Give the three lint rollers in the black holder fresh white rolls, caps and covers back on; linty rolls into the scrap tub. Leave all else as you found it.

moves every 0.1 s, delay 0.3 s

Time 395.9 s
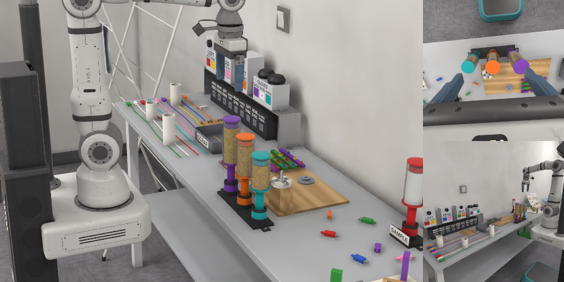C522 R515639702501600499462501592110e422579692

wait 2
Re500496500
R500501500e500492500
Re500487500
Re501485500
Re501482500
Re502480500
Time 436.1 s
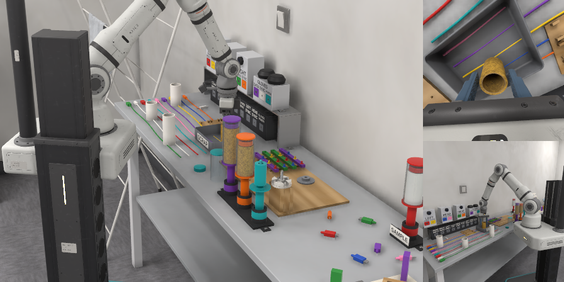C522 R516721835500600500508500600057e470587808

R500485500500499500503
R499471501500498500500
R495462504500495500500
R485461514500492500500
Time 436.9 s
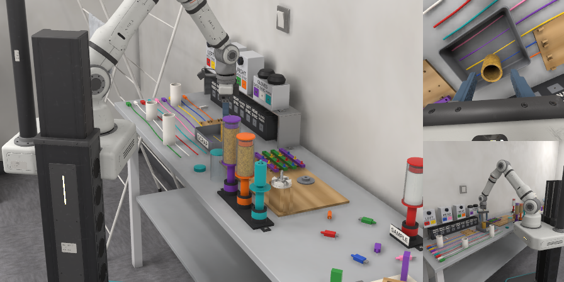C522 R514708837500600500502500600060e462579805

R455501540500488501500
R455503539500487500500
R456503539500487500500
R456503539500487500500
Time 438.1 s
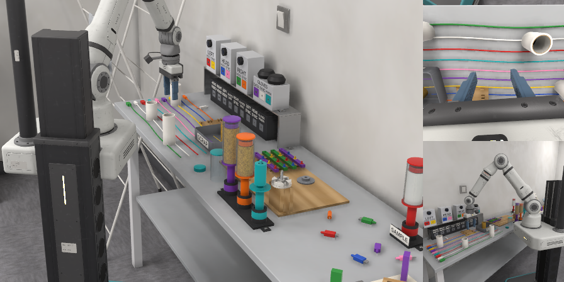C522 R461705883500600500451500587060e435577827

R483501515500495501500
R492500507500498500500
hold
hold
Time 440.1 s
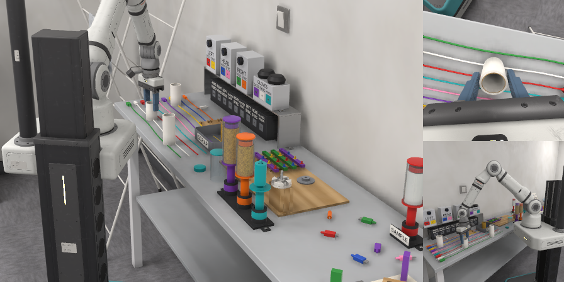C522 R443722899500600500437500578048e429590844

hold
R500500499
hold
hold
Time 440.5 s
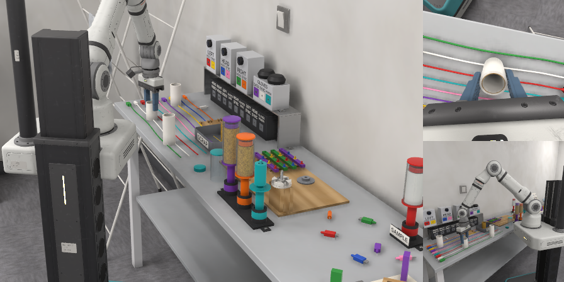C522 R443722899500600500437500578043e429590844

hold
R500494500
R500487500
R500477500
R500472500
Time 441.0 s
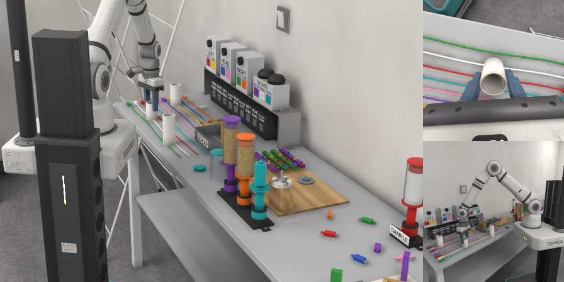C522 R443722899500600500437500578043e429590844

R500474500
R500482500
R500491500
hold
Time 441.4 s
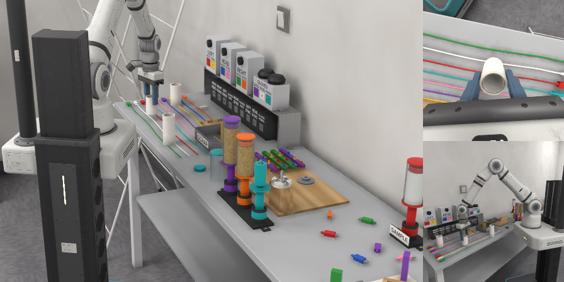C522 R443715899500600500437500578043e428586840

R500499500
hold
hold
R500494499500501500500
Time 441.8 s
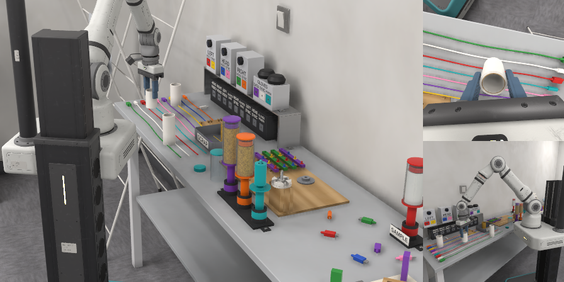C522 R443710899500600500437500578043e427583838

R502486496500502500500
R505474488500504500500
R510467478500506500500
R514465467500507500500
R518467459500508500500
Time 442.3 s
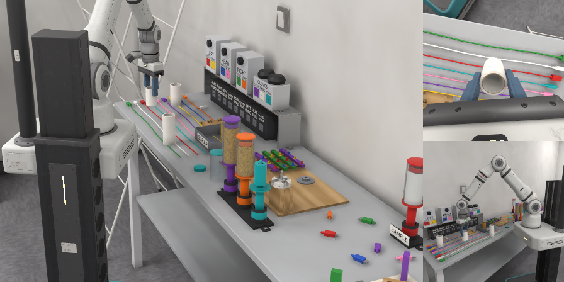C522 R444706898500600500439500579043e427582836

R520471454500508500500
R521474452500508500500
R522477450499508500500
R522478449499508500500
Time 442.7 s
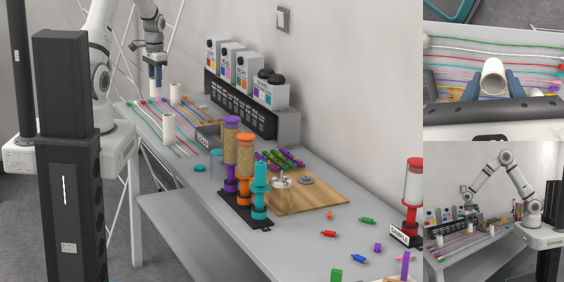C522 R450693885500600500447500585043e426572823

R522480449499508500500
R522482449500508500500
R523483449500508500500
R523484448499509500500
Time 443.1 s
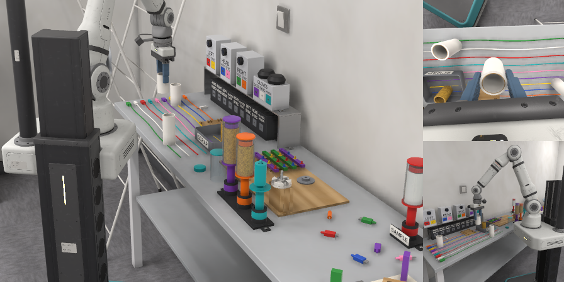C522 R459684865500600500457500590043e426564806

R523485448499509500500
R523485448499508499500
R524486448499508499500
R524486447499508500500
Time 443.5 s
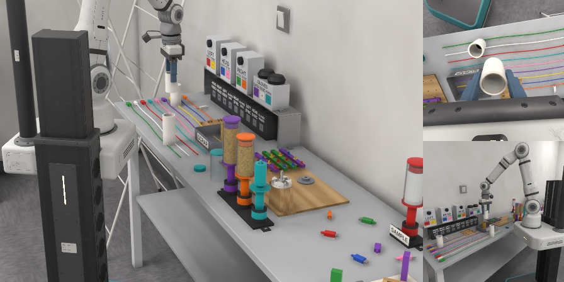C522 R467678847499600501466499594043e423559791

R524487447500508500500
R524488447499508500500
R524488447499508499500
R525488448499508500500
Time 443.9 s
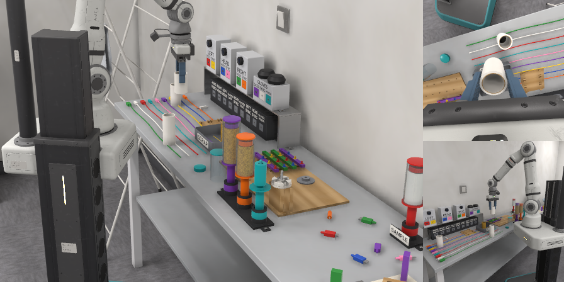C522 R478671823500600501479499598043e419557780

R525488448499508500500
R524489447499508500500
R525490447499508499500
R525490446499509499500
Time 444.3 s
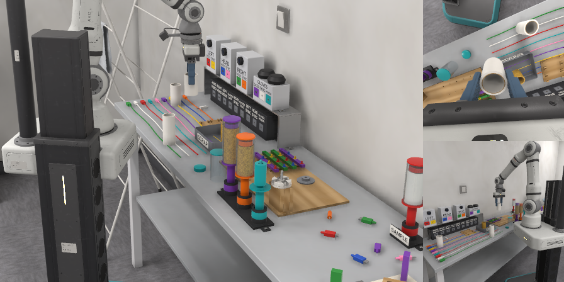C522 R486667805500600501488499599043e415556775

R525490446499509500500
R525490446499508500500
R525491446499508500500
R525491446499508500500
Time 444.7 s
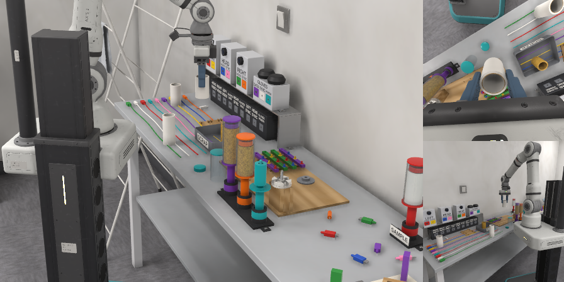C522 R497663781500600501502499600043e417557773

R525492446500508500500
R526493446500508500500
R525494446499508500500
R525494446499508500500
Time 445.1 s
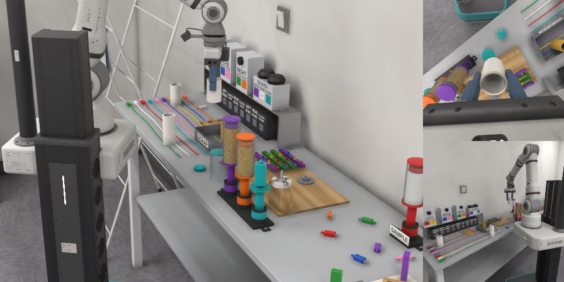C522 R506659760500600500513500599043e423557770

R525495446499508500500
R525496445499508499500
R525497445499508499500
R524498446499509500500
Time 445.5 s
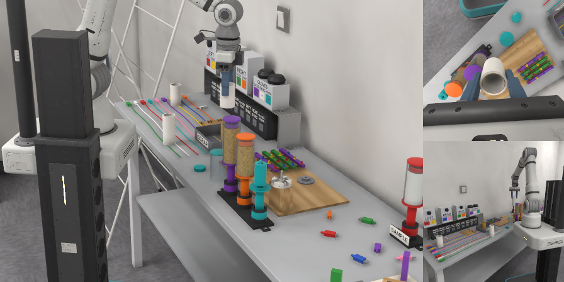C522 R516656739500600501524499597043e434560764

R524500446500509500500
R525502446500508500500
R524505446499508500500
R524508447499508500500
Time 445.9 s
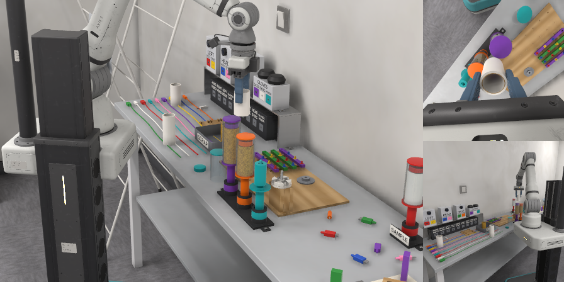C522 R526655717500600500536500593043e445565755

R523514449499508500500
R522520451500508499500
R518528460500508499500
R513533470499507499500
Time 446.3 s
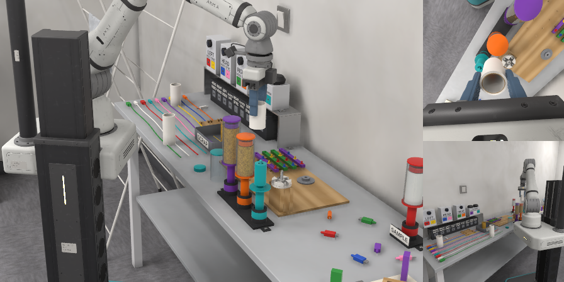C522 R535656698499600500545500589043e457574742

R507529484499505500500
R503520493499503500500
R501510499
hold
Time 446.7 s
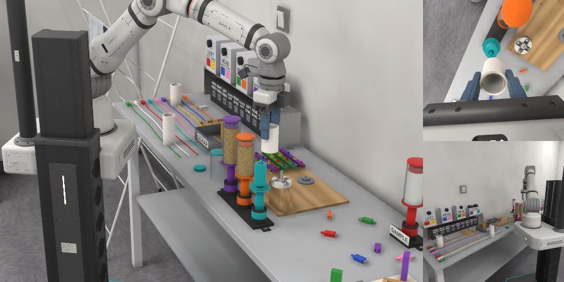C522 R543668681500600500555500584043e467586731

hold
hold
R495500504
R491501507
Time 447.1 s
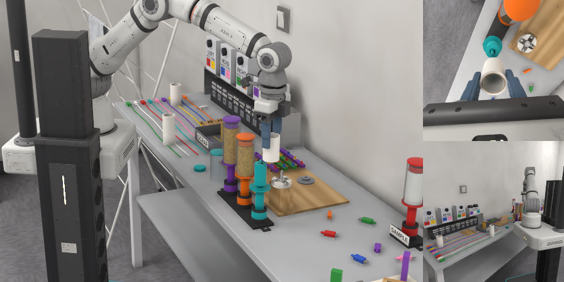C522 R543672680500600500556500583043e469589729

R486501510
R486502510
R489506508
R494508505
R498510502
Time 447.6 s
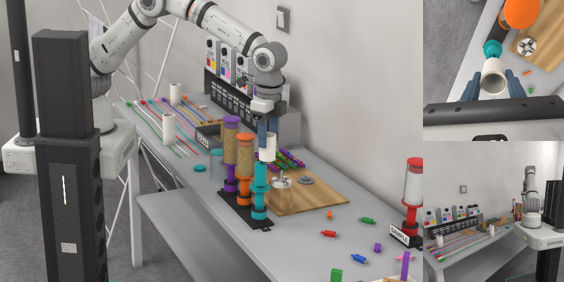C522 R540673682500600500556500583043e466586731

R499509501
R499508500
R500507500
hold
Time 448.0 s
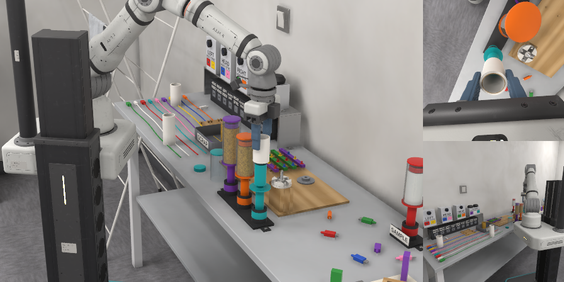C522 R537676684500600500556500583043e465584732

hold
hold
R500505500
R500512500
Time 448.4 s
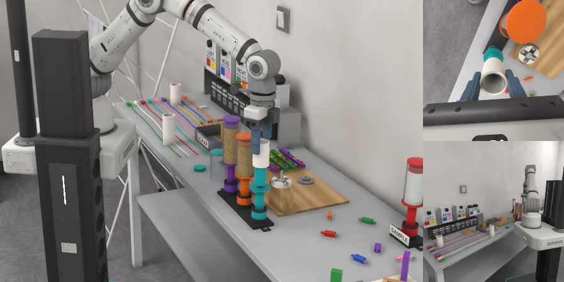C522 R537679684500600500556500583043e465585732

R499520500
R500524500
R500526500
R500525501
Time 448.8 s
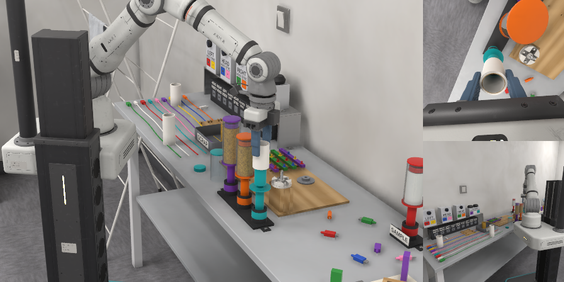C522 R537681684500600500556500583043e466585731

R499519501
R500512500500500500514
R500506500
hold
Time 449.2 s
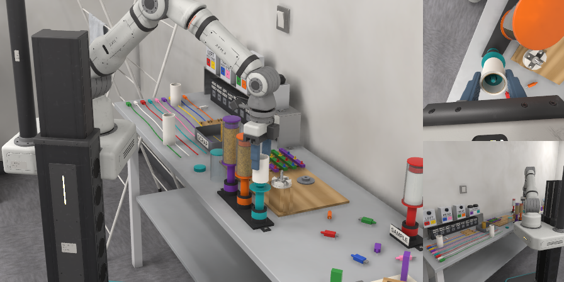C522 R537691684500600500556500583043e468589730

hold
hold
hold
R500493500
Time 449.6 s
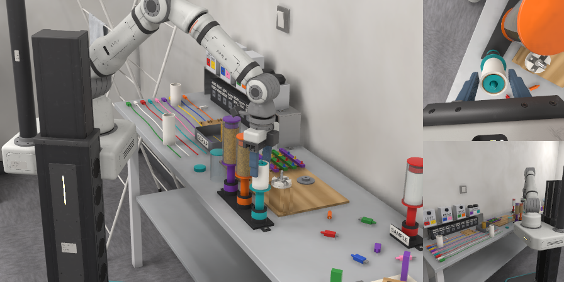C522 R537694684500600500556500583056e469590729

R500485500500500500503
R500471501
R498461504
R494453514
R489454525
